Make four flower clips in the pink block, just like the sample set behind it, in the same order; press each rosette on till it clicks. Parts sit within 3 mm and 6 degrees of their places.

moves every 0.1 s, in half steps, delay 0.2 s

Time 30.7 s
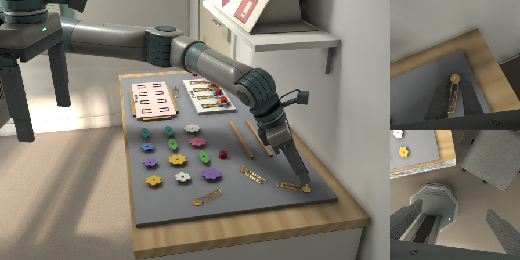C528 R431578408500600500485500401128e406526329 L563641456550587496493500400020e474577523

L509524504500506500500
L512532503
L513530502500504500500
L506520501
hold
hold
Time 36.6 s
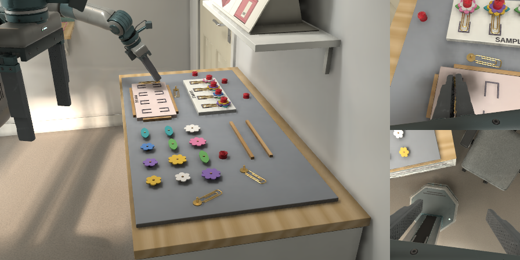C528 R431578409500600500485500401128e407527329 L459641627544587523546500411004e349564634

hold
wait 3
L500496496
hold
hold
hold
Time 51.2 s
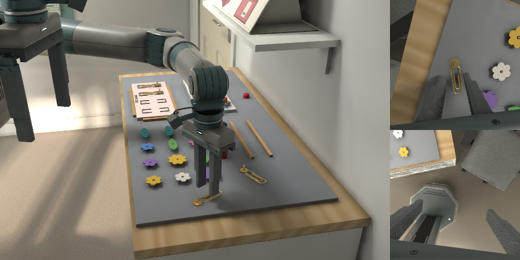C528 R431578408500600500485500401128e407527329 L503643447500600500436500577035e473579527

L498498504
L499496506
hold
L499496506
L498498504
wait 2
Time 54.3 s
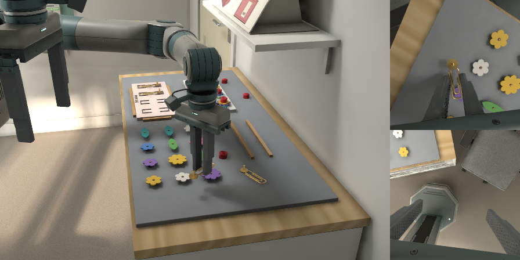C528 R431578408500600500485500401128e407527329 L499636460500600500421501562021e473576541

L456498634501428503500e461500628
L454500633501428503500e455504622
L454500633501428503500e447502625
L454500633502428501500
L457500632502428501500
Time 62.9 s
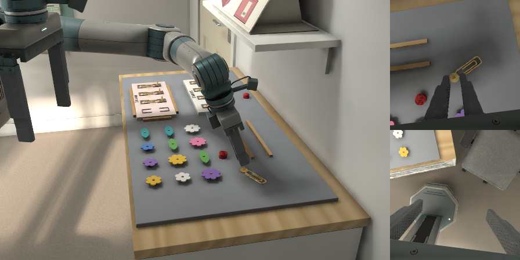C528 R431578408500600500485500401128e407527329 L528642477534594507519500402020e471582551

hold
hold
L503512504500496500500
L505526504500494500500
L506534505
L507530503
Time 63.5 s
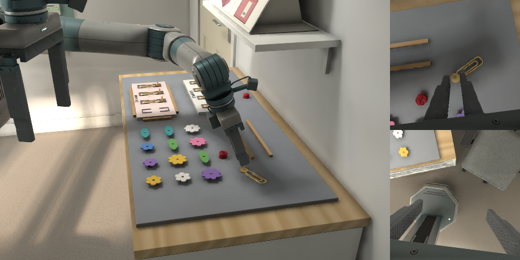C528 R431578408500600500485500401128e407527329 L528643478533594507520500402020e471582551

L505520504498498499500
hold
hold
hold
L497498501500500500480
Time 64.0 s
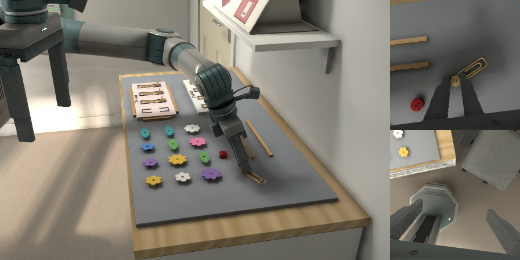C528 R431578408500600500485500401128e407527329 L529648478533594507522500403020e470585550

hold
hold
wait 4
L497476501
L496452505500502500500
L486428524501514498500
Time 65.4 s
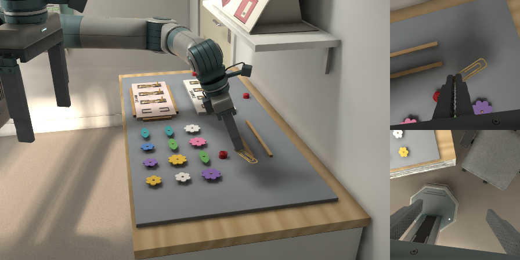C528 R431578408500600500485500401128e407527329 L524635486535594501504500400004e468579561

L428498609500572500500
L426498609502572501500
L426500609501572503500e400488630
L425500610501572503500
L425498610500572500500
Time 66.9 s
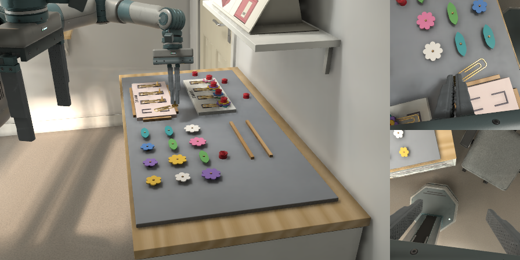C528 R431578409500600500485500401128e407527329 L478635556501594465400500496004e408571627

L466544548500532500500
L482534523
hold
hold
hold
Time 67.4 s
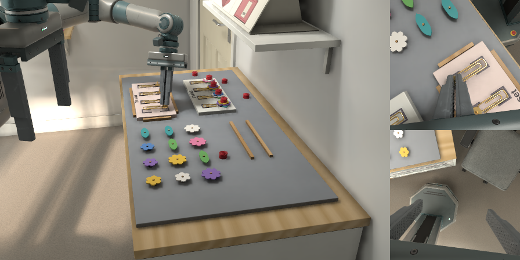C528 R431578409500600500485500401128e407527329 L469642569491594466403500525004e400571631

L496498498
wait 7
L498496495
hold
hold
hold
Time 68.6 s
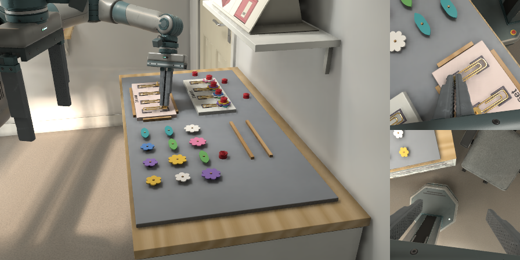C528 R431578409500600500485500401128e407527329 L469642569491594466403500525004e399571631

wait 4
L498502499
L498506499
L498508499
L498508499
L498506499
L499504497
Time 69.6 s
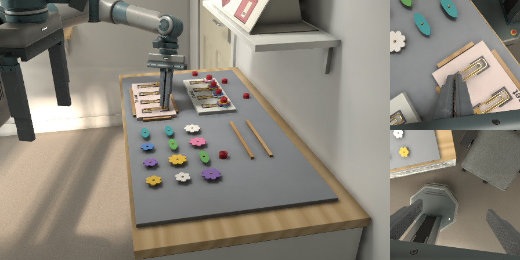C528 R431578409500600500485500401128e407527329 L469643569491594466403500525004e400571631

hold
hold
L497498496
L497494496
hold
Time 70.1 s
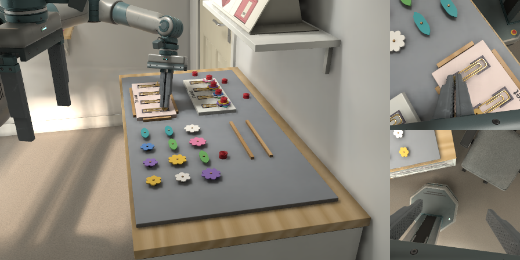C528 R431578409500600500485500401128e407527329 L469644569491594466403500525004e400571631

hold
L498498499
L498502499
L498504499
L498504499
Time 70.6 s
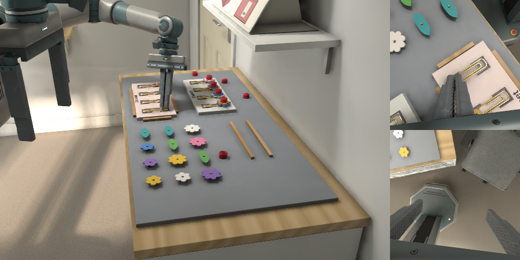C528 R431578409500600500485500401128e407527329 L469644568491594466403500525004e400571631

L498504499
hold
hold
L498498499500500500500
hold
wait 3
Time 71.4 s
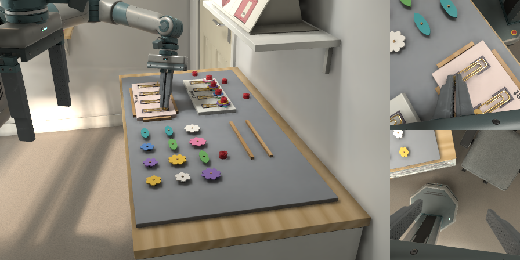C528 R431578409500600500485500401128e407527329 L469644569491594466403500525004e400571631

hold
hold
hold
L498498499500500500510
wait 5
L496496498500500500486
hold
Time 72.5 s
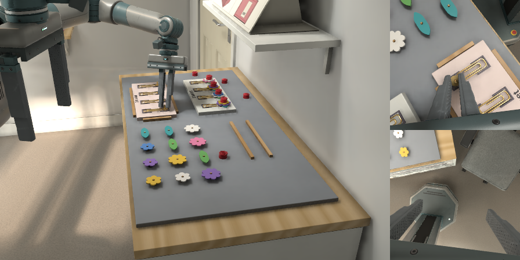C528 R431578409500600500485500401128e407527329 L469644569491594466403500525014e400571631

hold
L499498497
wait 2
L498498499
L497502501
L497504501
hold
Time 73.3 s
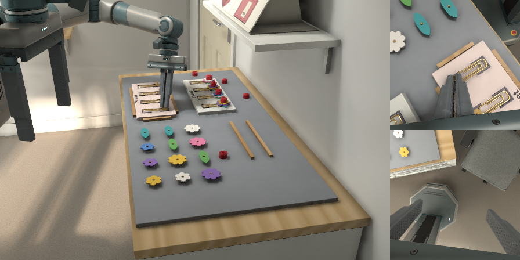C528 R431578409500600500485500401128e407527329 L469644568491594466403500525004e400571631

L497504501503500499500
hold
hold
L496504500502500501500
hold
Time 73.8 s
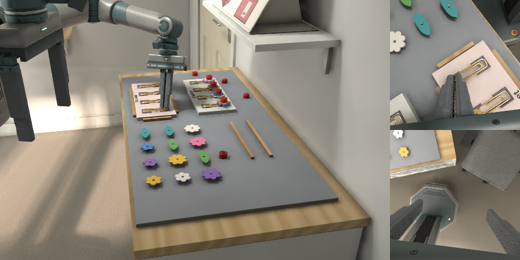C528 R431578409500600500485500401128e407527329 L469644569492594466403501525004e399571631

hold
L498498499500500500500
hold
hold
hold
L498498499500500500510
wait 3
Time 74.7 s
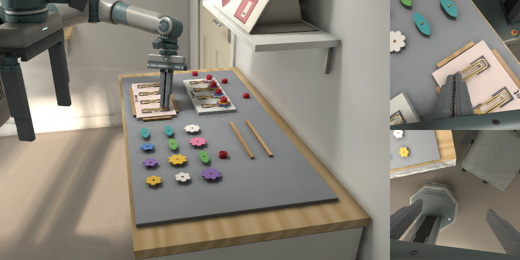C528 R431578409500600500485500401128e407527329 L469644569492594466403501525009e399571631

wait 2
L496480498503502499500
L494466499504510500500
L487462500511532496500
L479474499517556493500
L475488497521574488500
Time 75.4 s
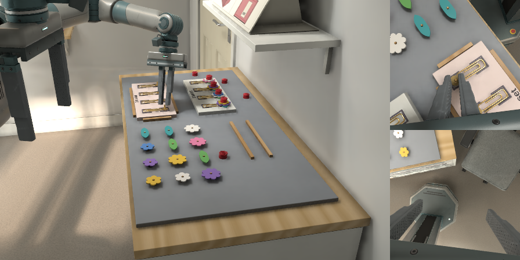C528 R431578409500600500485500401128e407527329 L469641569491594467404500528014e400571631

L477494498523584484500
L477498498522586482500
L479500499520586481500
L479502497517584479500
L482506496513580477521
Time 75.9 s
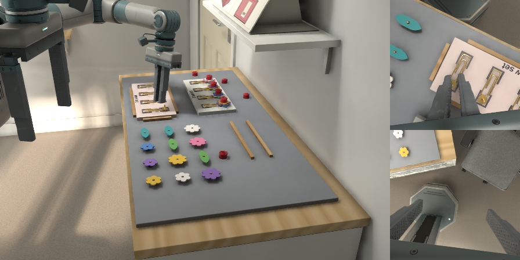C528 R431578409500600500485500401128e407527329 L464639569488599488433501574014e405571629

L485510495510568480500
L489514495505552485500
L493512497503530490500
hold
L498502499501504498500
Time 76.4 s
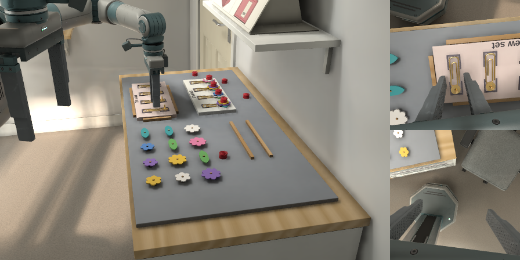C528 R431578409500600500485500401128e407527329 L461641568500600500478500597035e403572629

hold
L499498497
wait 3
L498508499500502500500
L498520499500506500500
L496526498
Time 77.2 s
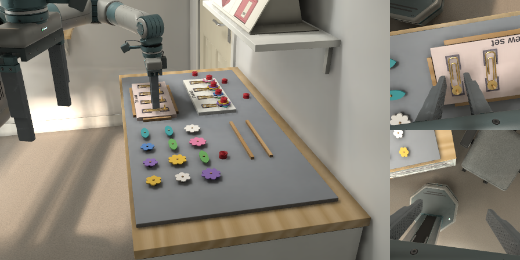C528 R431578409500600500485500401128e407527329 L461642568501600500481500598035e403572630

L496524498
L496514500500502500500
L498506499
hold
hold
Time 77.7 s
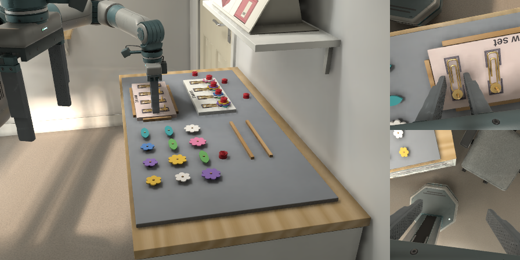C528 R431578409500600500485500401128e407527329 L461646568501600500484500599035e403573629

L498498499500500500483
hold
hold
hold
hold
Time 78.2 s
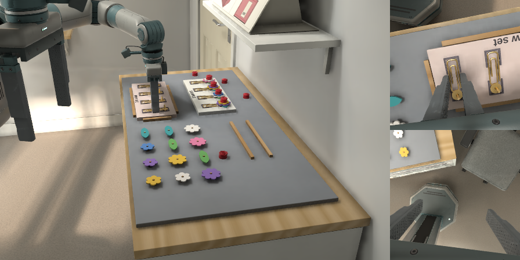C528 R431578409500600500485500401128e407527329 L461647568500600500484500599021e403573629

hold
L498492499
L498488499
L498486499500496500500
L498488499500494500500
L498490499500494500500
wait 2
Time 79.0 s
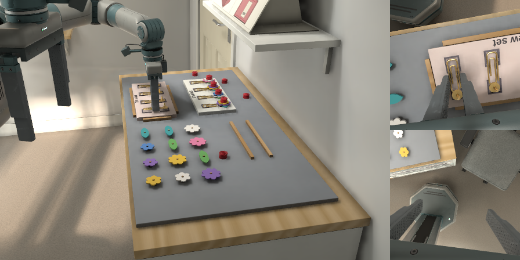C528 R431578409500600500485500401128e407527329 L461645568500600500482500598021e403572630

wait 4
L496502498
L496506498
L498510499
L498508499
L498506499
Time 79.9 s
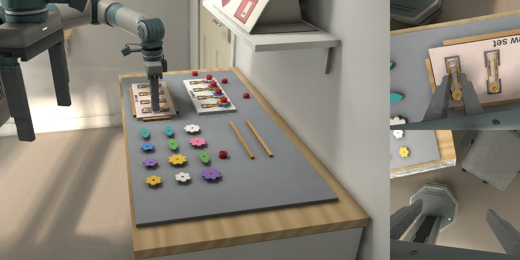C528 R431578409500600500485500401128e407527329 L461645568500600500481500598021e403572630

L498504499
hold
hold
L498500499500498500509
hold
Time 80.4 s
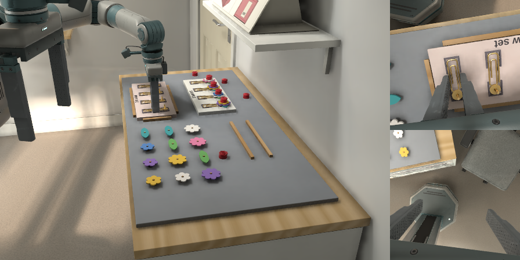C528 R431578409500600500485500401128e407527329 L461647568500600500481500598021e403573630

hold
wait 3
L499476497
L503454490500496500500
L518442458500478500500e549494481
L536446424500456500500e587506462
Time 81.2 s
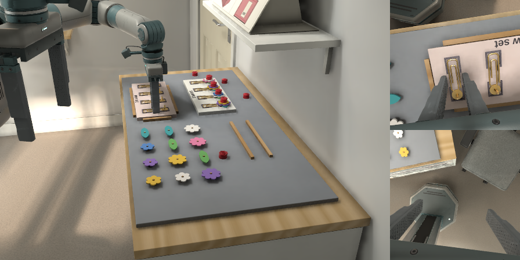C528 R431578409500600500485500401128e407527329 L461646568500600500480500598030e403573629

L553464394500438500500
L560482380500430500500
L563492373500428500500
L563496373500426500509
L561498372500424500500
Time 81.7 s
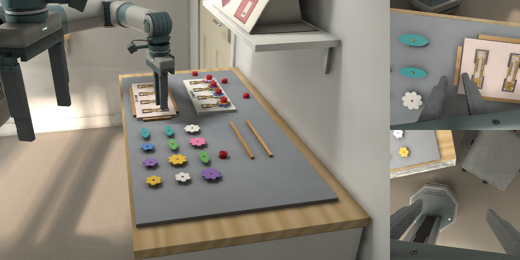C528 R431578409500600500485500401128e407527329 L469637553500600500452500587030e420574622

L561498372500424500500
L561498372501426498500
L563498373501426498500
L563498373501426498500e590506381
L562498375500424500500
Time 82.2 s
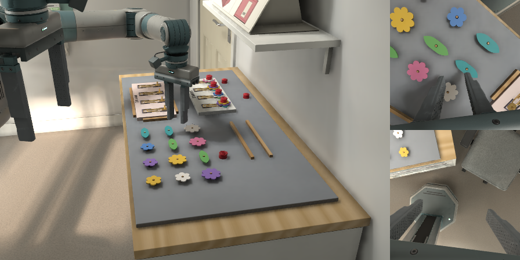C528 R431578409500600500485500401128e407527329 L483637526499600500413499550039e445580601

L561504376499426497500
L558512384499430497500
L547526407499446497500
L531534435498462499500
L516528468498480499500
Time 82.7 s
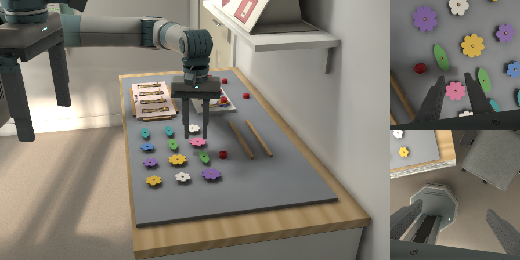C528 R431578409500600500485500401128e407527329 L497638500499600500400499498039e462582576

L506514487499490497500
hold
hold
hold
hold
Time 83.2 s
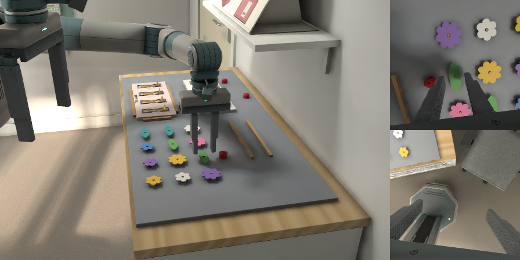C528 R431578409500600500485500401128e407527329 L502643492500600500402500480039e465585568

hold
hold
L498498504
hold
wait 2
L497510501
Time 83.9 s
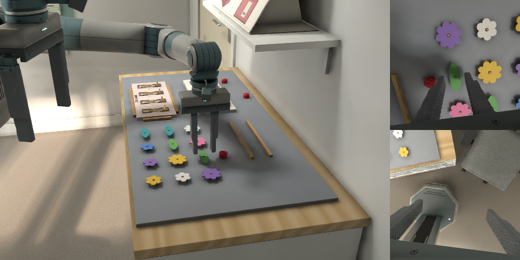C528 R431578409500600500485500401128e407527329 L502643492500600500402500480039e465585568

L496520503
L498526504
L499522502
L499514502
hold
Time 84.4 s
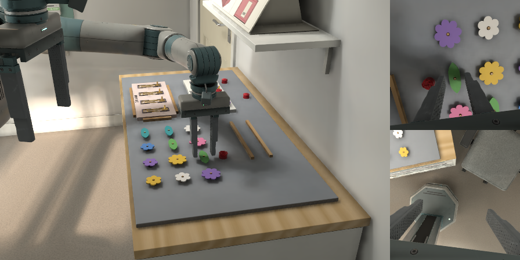C528 R431578409500600500485500401128e407527329 L502646492500600500402500480039e465586568

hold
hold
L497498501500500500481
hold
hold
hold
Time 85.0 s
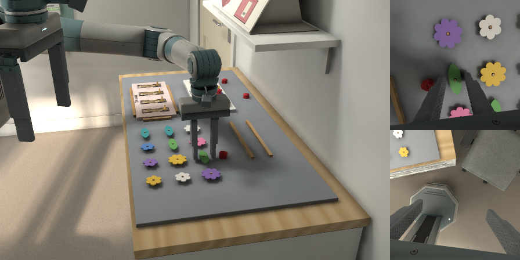C528 R431578409500600500485500401128e407527329 L502648492500600500402500480034e464587568

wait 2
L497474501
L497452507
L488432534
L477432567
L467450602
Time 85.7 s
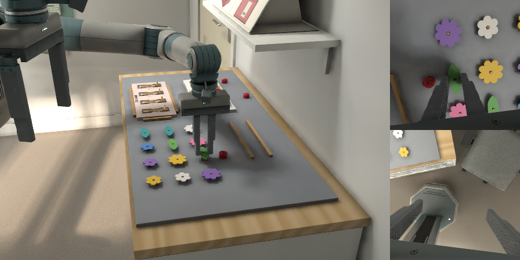C528 R431578409500600500485500401128e407527329 L501643493500600500402500480025e465586569

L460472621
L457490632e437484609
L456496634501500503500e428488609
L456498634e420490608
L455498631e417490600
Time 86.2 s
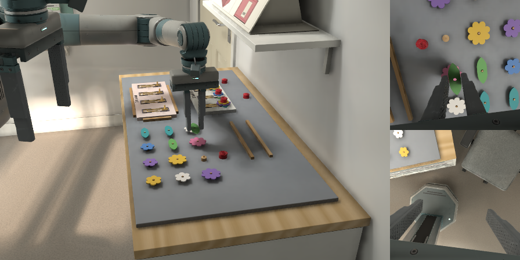C528 R431578409500600500485500401128e407527329 L494635515501600500402501480025e456581587

L455500631e408488600
L457498632
L456498634
L454498633
L455498631
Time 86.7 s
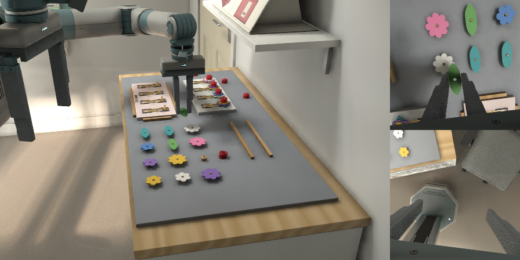C528 R431578409500600500485500401128e407527329 L485635543500600500402500480025e437578609

L455496631
L457498632
L457498632
L457498632
L455496631
